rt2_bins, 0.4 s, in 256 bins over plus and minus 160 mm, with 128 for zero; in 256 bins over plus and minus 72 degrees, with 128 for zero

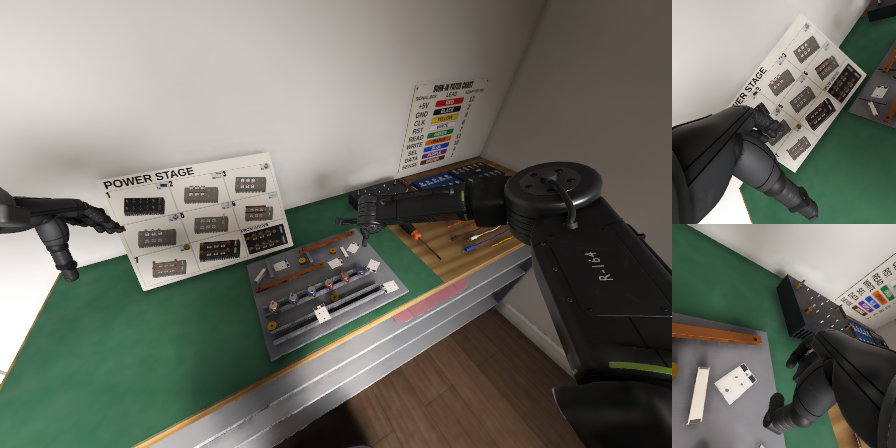R 626 -166 49, 0 0 -100, 94 -33 0, 21, tips 13 16 90, 14 63 91, 5 36 62, -8 34 56, -18 33 50. L 424 332 282, 0 0 -100, -100 0 0, 81, tips 13 10 103, 18 -89 104, 3 -90 105, -11 -90 102, -24 -88 86. Base. Camera 138 -10 540, 75 -10 -65, -13 -99 0

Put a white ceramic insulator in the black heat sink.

0 128 134 128 127 128 155 183 128 126 128 128 130 128 128 128 128 128 128 129 128 128 128 128 128 128 128 128 128 0 128 128 128 128 128 128 128 128 128 128 128 128 128 128 128 128 128 128
